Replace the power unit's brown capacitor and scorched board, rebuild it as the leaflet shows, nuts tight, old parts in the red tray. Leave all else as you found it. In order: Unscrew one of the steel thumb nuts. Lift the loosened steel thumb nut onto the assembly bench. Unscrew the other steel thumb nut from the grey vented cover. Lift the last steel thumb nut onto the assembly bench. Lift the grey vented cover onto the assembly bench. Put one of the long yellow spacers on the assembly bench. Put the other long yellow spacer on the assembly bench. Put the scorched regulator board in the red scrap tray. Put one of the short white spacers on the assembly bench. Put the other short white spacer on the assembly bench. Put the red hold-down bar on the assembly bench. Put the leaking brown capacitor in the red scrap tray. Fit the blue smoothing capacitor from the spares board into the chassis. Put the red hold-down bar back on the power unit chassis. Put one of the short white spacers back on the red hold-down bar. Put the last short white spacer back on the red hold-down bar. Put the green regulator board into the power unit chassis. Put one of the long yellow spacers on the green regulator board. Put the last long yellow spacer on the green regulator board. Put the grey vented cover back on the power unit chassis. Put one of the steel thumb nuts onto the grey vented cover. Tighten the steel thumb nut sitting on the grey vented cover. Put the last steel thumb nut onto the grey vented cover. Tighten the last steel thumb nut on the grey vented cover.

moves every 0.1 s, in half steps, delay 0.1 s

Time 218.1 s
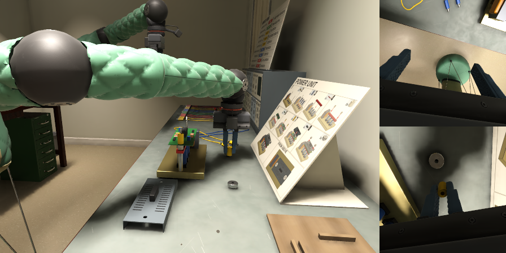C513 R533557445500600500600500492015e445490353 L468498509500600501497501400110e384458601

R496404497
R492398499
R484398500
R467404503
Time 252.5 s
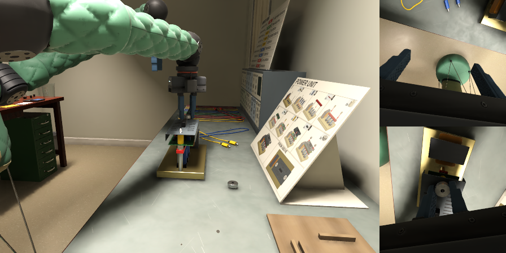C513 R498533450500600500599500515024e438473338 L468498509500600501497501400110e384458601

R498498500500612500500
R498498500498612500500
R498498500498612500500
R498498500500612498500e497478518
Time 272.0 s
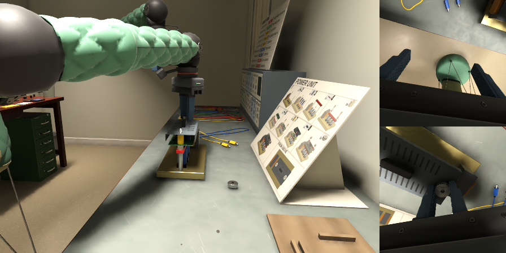C513 R498534450500600499441500581024e441487338 L468498509500600501497501400110e384458601

R498496498500586498500
R498496498500608498500
R498496498500612500500e500486512
R498496498500612500500
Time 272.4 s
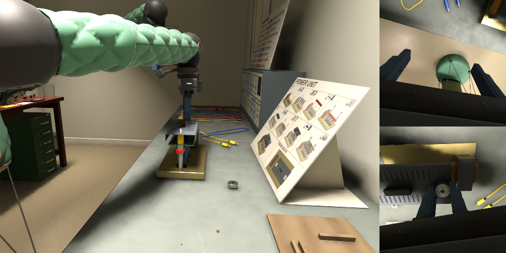C513 R499534450500600500499500600024e440484337 L468498509500600501497501400110e384458601

R498496498498610498500
R498496498498610498500
R498496500500612500500e500484514
R498496500500612500500
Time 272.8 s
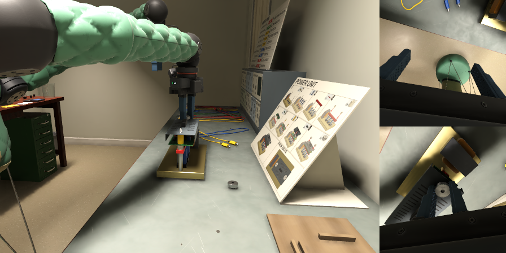C513 R498534450500600500572500570024e439480338 L468498509500600501497501400110e384458601

R498496500500614500500
R498496500498614500500
R498496500498612500500e499482518
R500496500500610498500
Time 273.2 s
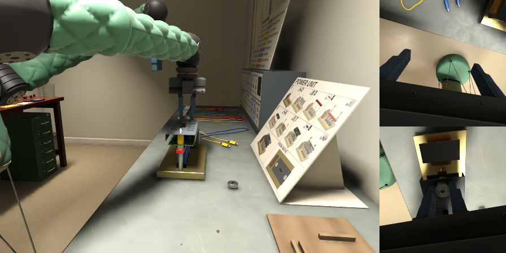C513 R498534450500600499600500494024e438475338 L468498508500600501497501400110e384458601

R500496500500610498500
R500496500500612498500e499480518
R500496500500614498500
R500496500498614498500
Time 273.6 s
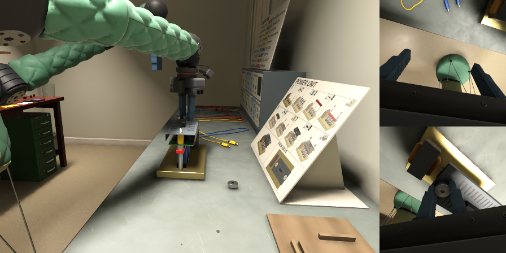C513 R498534450499600500564500423024e437469339 L468497508500600501497501400110e384458601

R500496498498612498500e497476522
R500496498498612498500
R500496498498612498500
R500496498498612498500e495472523
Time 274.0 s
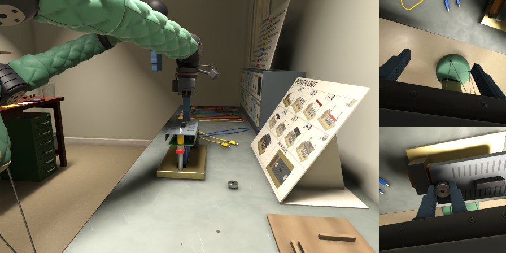C513 R498534450499600500479500402024e434461342 L468498509500600501497501400110e384458601

R500496498498614498500
R500498498498610498500
R500498498500606500500
R498498498500486500500
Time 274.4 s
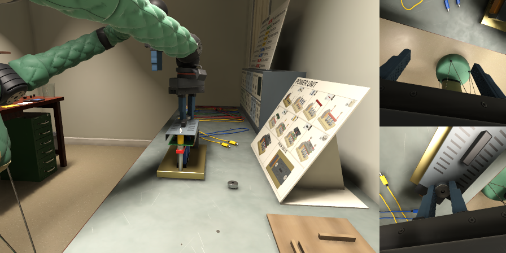C513 R498534450500600500415499447024e432454345 L468498509500600501497501400110e384458601

hold
hold
hold
hold
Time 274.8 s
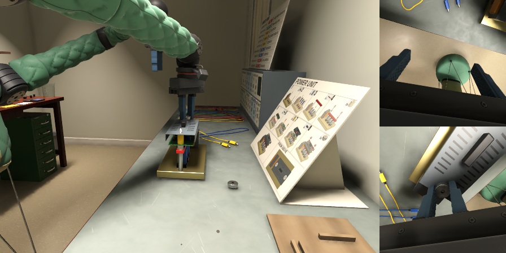C513 R498534450499600499430499429024e433456344 L468498509500600501497501400110e384458601

R498498498500498500512
hold
hold
hold
